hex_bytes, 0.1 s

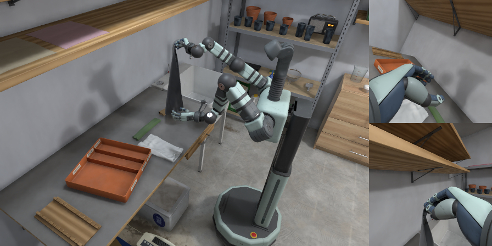R -32 599 1495, -78 46 42, 26 -38 89, 0, tips 14 45 100, 18 49 106, 3 43 104, -10 40 103. L -15 878 1221, -61 12 78, 79 -1 62, 44, tips 12 -11 105, 18 -68 105, 4 -68 106, -11 -68 102. Base. Camera 2039, 2 62 78, 100 -3 0

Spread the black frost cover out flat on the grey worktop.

800800800800800800FFF80080080080080080080080080080080080080080080080080080072B800800800800800800800800800800800800800800800
